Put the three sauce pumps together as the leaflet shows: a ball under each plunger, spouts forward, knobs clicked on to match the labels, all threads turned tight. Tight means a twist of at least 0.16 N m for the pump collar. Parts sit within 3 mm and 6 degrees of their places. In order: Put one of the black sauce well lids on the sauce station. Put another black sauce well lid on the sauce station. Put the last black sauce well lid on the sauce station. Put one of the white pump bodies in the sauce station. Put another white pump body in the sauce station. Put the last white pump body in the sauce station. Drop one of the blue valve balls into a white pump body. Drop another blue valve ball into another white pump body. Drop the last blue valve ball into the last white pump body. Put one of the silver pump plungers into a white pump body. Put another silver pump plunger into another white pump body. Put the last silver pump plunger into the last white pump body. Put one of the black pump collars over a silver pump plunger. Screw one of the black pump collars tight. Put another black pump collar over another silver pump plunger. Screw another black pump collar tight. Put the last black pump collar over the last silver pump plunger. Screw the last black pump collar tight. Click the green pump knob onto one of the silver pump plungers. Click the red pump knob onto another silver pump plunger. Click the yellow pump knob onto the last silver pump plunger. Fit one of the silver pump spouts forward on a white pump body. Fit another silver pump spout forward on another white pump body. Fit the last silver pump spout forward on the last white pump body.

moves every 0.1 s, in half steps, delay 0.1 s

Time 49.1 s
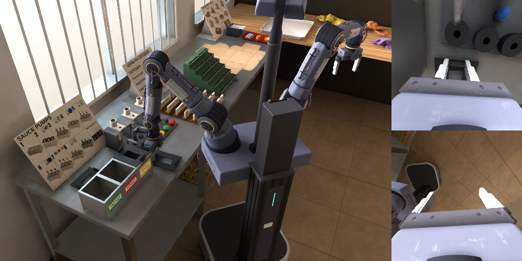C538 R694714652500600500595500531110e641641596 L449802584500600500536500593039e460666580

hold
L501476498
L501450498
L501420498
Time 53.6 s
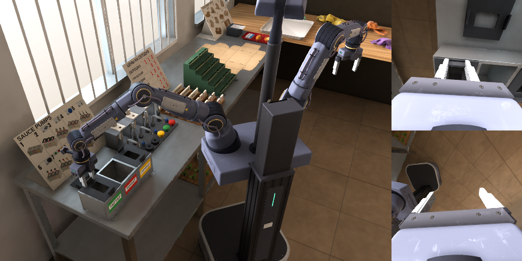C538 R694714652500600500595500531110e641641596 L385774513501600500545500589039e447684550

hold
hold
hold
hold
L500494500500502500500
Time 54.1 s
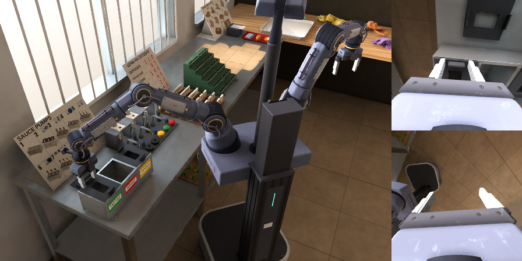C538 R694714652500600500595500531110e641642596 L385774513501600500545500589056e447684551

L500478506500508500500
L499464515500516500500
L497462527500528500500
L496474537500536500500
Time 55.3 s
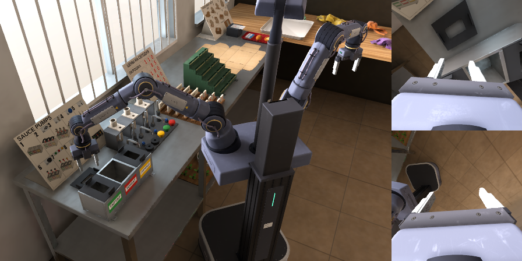C538 R694714652500600500595500531110e641641596 L383769532500600500590500544060e450678556

L494512547500540500500
L496514543502540501500
L496514541500540500500
L497516539500540500500
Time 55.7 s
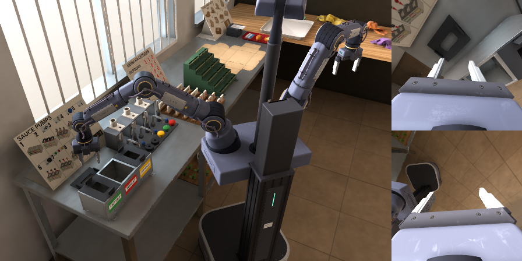C538 R694714652500600500595500531110e641641596 L382772541500600500599500516060e449678559

L495516539500540500500
L496518535500540500500
L496518530500540500500
L497524528500540500500
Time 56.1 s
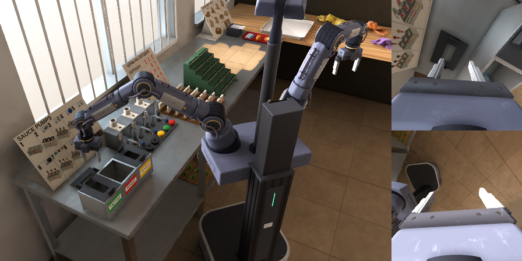C538 R694714652500600500595500531110e641641596 L381775549500600499599500487060e448679561

L496544537502538501500
L496564543502538501500
L497568533500532500500
L498558518500524500500
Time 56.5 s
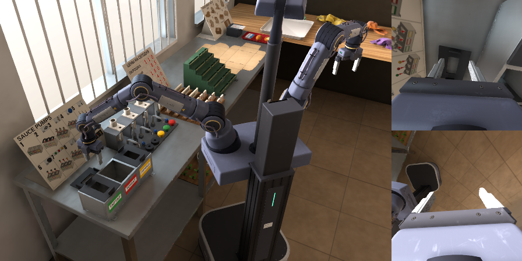C538 R694714652500600500595500531110e641641596 L380786557501600500592500461060e446684562

L500534506500512500500
L502512501
hold
hold
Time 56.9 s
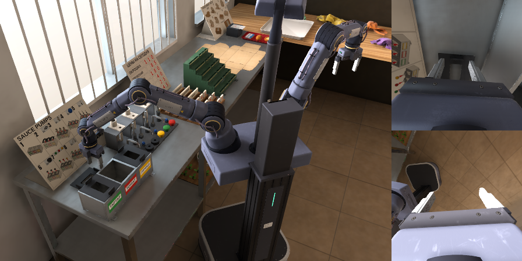C538 R694714652500600500595500531110e641641596 L379792558501600500589499454060e443689563

hold
hold
hold
L503498497
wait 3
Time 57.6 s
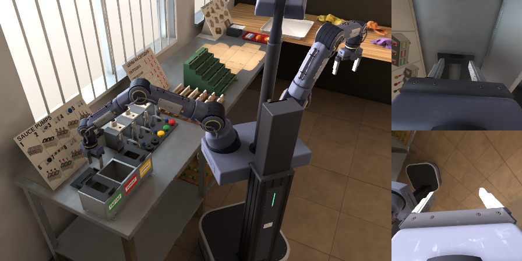C538 R694714652500600500595500531110e641641596 L380792558501600500589499454060e443689563

L500518500
L501536498
L501550498
L499544497501500503500
L501528498
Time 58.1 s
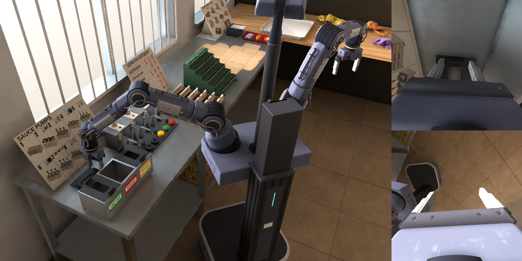C538 R694714652500600500595500531110e641641596 L379798557501600500589499454060e442693563

L503508499
hold
L502498501500500500468
hold
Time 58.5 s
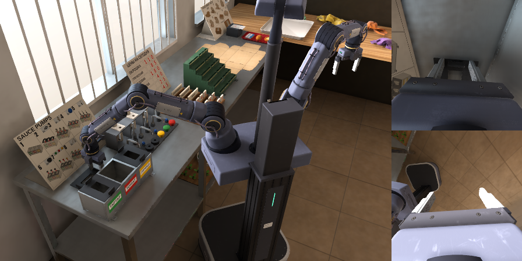C538 R694714652500600500595500531110e641641596 L379802557500600500589500454060e441695562

hold
hold
hold
hold
hold
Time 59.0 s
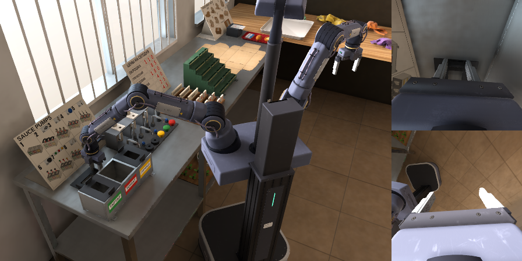C538 R694714652500600500595500531110e641641596 L379802558500600500589500454039e441695562

hold
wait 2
L501474498
L501446498
L500412500
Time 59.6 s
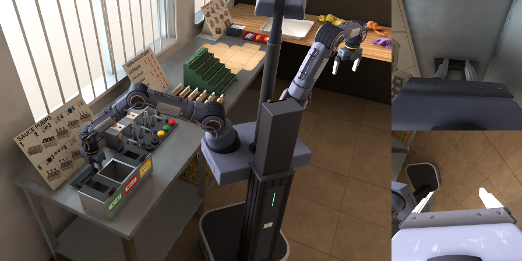C538 R694714652500600500595500531110e641642596 L379799557500600500589500454039e441694562

L503396499
L503388499500496500500
L503394499500490500500
L506410496500476500500
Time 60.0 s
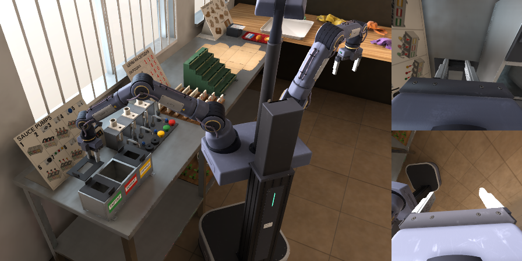C538 R694714652500600500595500531110e641641596 L379778557500600500590500455039e446682562

L510430489498466499500
L517450482501460498500
L520462479500460500500
L521476482500460500500
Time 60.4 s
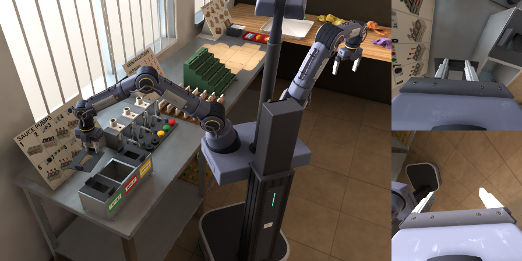C538 R694714652500600500595500531110e641641596 L382765555500600500598500479039e452674562

L517486487500460500500
L515492486500458500500
L516496484500460500500
L516498484500460500500
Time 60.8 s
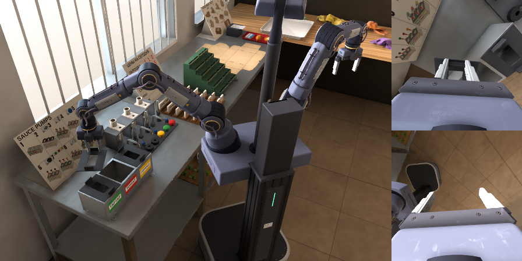C538 R694714652500600500595500531110e641641596 L385763552500600500600500508039e455670562

L517498482500460500500
L519500483498460499500
L519500481498460499500
L519502481500460500500
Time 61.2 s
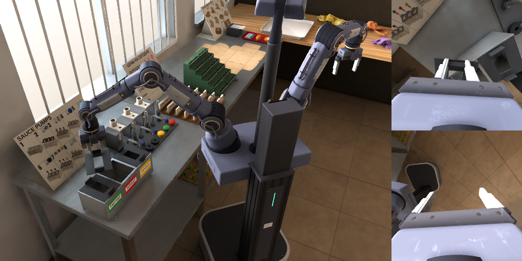C538 R694714652500600500595500531110e641641596 L388763549500600500593500536039e456668562

L522504480500460500500
L522506478500460500500
L522508480500460500500
L522508480500458500500
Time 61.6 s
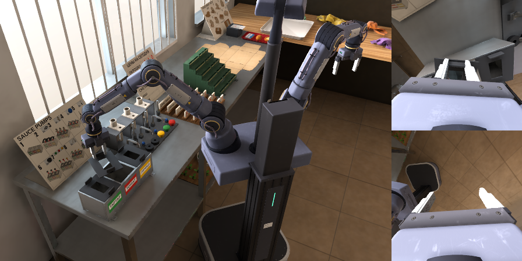C538 R694714652500600500595500531110e641641596 L392764544500600500579500561039e458666562

L521508482500460500500
L519508483500460500500
L516510484500462500500
L516516484500468500500
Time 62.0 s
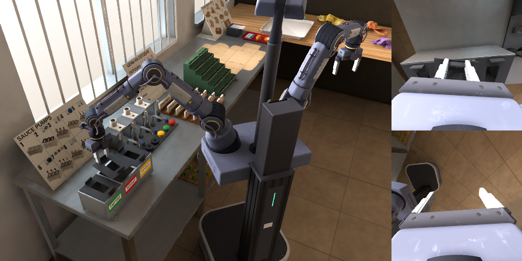C538 R694714652500600500595500531110e641641596 L396766541500600500558500581039e459665562

L516520484498476499500
L512514489
L505504498500496500500
L501498498
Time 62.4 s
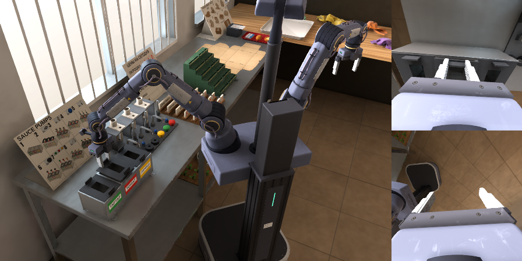C538 R694714652500600500595500531110e641641596 L399770539500600500546500589039e458666562

hold
L501500498
L502508501
L502514501501500498500
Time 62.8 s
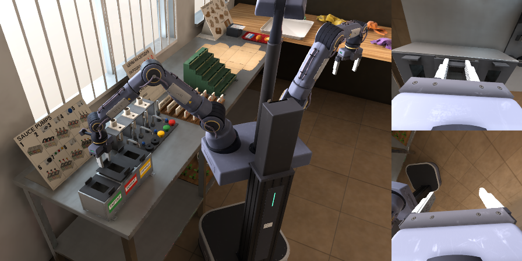C538 R694714652500600500595500531110e641641596 L398770538500600500546500589039e458666562

L503518499
L503518499
L502512501
hold
